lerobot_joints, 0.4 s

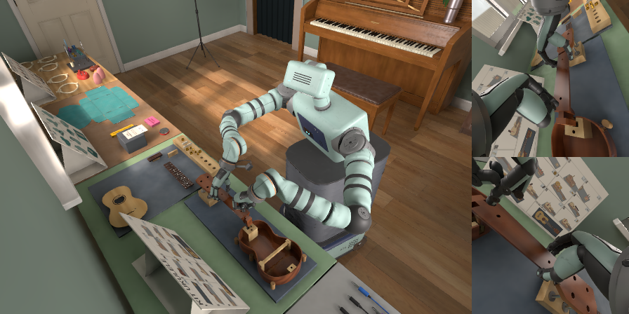R joints 102 24 -56 79 81 -100 90, 639 82 119, -2 6 -100, 97 23 0, 31, tips 12 17 104, 20 61 105, 5 60 105. L joints 77 69 -33 103 109 -89 33, 610 205 143, 0 0 -100, -75 66 0, 0, tips 18 -37 68, 15 -38 104, 5 -37 62. Torso joints 90. Base. Camera 885 831 1003, -29 -69 -66, -90 44 -7
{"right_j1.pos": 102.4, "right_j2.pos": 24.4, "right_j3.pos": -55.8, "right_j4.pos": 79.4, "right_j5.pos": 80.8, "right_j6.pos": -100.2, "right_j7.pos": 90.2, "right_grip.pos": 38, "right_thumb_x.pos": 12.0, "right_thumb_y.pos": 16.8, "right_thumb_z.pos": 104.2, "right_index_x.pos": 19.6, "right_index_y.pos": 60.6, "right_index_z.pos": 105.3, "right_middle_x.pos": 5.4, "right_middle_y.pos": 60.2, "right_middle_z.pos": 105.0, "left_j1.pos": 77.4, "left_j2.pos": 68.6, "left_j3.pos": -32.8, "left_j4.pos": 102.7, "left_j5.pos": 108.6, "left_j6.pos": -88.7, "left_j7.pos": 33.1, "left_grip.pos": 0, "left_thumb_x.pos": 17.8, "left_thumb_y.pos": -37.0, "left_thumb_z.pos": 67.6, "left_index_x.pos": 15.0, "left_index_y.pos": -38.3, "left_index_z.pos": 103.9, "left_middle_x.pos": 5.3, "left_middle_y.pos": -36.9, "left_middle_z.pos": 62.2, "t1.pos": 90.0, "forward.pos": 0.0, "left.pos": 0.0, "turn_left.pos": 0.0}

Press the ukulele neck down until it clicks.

{"right_j1.pos": 102.2, "right_j2.pos": 24.6, "right_j3.pos": -55.9, "right_j4.pos": 80.0, "right_j5.pos": 80.4, "right_j6.pos": -100.0, "right_j7.pos": 90.4, "right_grip.pos": 20, "right_thumb_x.pos": 13.1, "right_thumb_y.pos": 29.5, "right_thumb_z.pos": 101.4, "right_index_x.pos": 19.4, "right_index_y.pos": 54.7, "right_index_z.pos": 104.3, "right_middle_x.pos": 5.1, "right_middle_y.pos": 53.2, "right_middle_z.pos": 103.0, "left_j1.pos": 77.0, "left_j2.pos": 68.5, "left_j3.pos": -32.8, "left_j4.pos": 102.9, "left_j5.pos": 108.3, "left_j6.pos": -88.4, "left_j7.pos": 33.1, "left_grip.pos": 0, "left_thumb_x.pos": 18.6, "left_thumb_y.pos": -37.1, "left_thumb_z.pos": 68.0, "left_index_x.pos": 14.8, "left_index_y.pos": -40.3, "left_index_z.pos": 104.3, "left_middle_x.pos": 5.2, "left_middle_y.pos": -36.9, "left_middle_z.pos": 62.1, "t1.pos": 90.0, "forward.pos": 0.0, "left.pos": -0.1, "turn_left.pos": 0.0}
